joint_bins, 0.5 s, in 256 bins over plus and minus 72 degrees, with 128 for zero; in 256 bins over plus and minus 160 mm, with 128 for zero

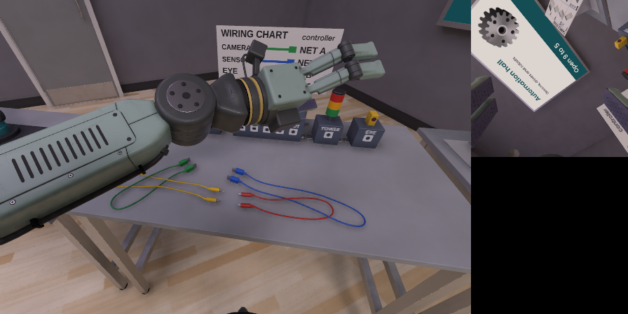R joints -95 107 57 138 -5 16 8, 583 -133 370, 45 -89 -2, 57 30 -77, 120. Torso joints 567. Base. Camera 240 7 505, 76 6 -65, 8 -100 0

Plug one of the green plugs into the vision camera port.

128 133 141 132 98 67 126 255 126 128 128 128
